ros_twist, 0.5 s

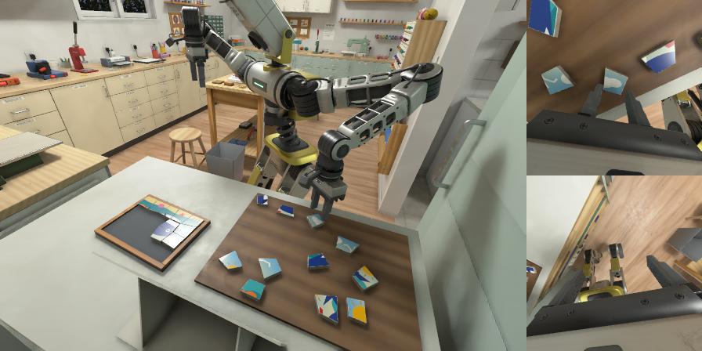R 298 -167 296, 0 0 -100, 0 -100 0, 110. L 135 451 54, 0 0 -100, -6 -100 0, 41. Base. Camera 532 826 510, -40 -73 -55, -89 46 4

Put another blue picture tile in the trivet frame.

right_twist: {linear: {x: 0.000, y: 0.000, z: 0.000}, angular: {x: 0.00, y: 0.00, z: 0.00}}
right_gripper: {position: 0.110}
left_twist: {linear: {x: 0.000, y: 0.000, z: -0.016}, angular: {x: 0.00, y: 0.00, z: 0.00}}
left_gripper: {position: 0.050}
cmd_vel: {linear: {x: 0.000, y: 0.000}, angular: {z: 0.000}}
